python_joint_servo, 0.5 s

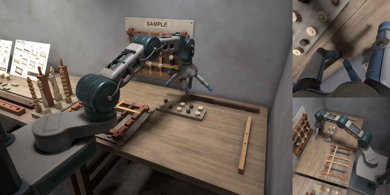R joints 41 -33 60 48 3 61 -17, 758 -194 873, 19 -5 -98, 98 13 18, 22, tips 0 -21 157, 124 0 138, 0 21 158, -124 0 138. Torso joints 571. Base. Camera -240 -612 1410, 71 51 -48, 56 -82 -3
arm.servo_j([0.716, -0.584, 1.045, 0.834, 0.047, 1.070, -0.302])
arm.gripper.move(0.022)
arm.move_thumb(0.000, -0.021, 0.157)
arm.move_index(0.124, 0.000, 0.138)
arm.move_middle(0.000, 0.021, 0.158)
arm.move_ring(-0.124, 0.000, 0.138)
torso.move(0.571)
base.move(0.000, 0.000, 0.000)

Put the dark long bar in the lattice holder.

arm.servo_j([0.617, -0.426, 1.170, 0.668, 0.026, 1.090, -0.332])
arm.move_ring(-0.124, 0.000, 0.139)
